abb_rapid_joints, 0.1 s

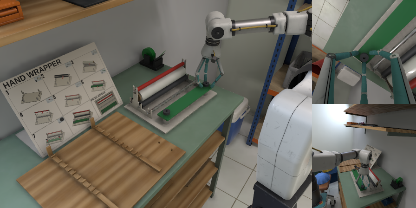R joints 87 67 -96 109 85 -81 27, 532 -383 911, 0 1 -100, 96 27 0, 40, tips 0 -27 200, 22 13 200, -23 14 200. Torso joints 390. Base. Camera -79 510 1616, 57 -54 -62, -68 -73 1
MoveAbsJ [86.7,67.0,-95.6,109.0,85.3,-81.3,26.6], vmax, fine, tool0;
g_MoveTo 40.1;
Set_thumb [0.0,-26.9,199.8];
Set_index [22.5,13.0,199.6];
Set_middle [-22.7,13.6,199.8];
Set_torso [389.7];
Set_base [0.0,0.0,0.0];

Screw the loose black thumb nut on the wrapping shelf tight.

MoveAbsJ [87.3,67.1,-96.3,109.4,85.0,-81.2,-8.2], vmax, fine, tool0;
g_MoveTo 40.0;
Set_thumb [0.0,-26.4,199.4];
Set_index [22.1,12.6,199.6];
Set_middle [-22.4,13.2,199.3];
Set_torso [388.4];
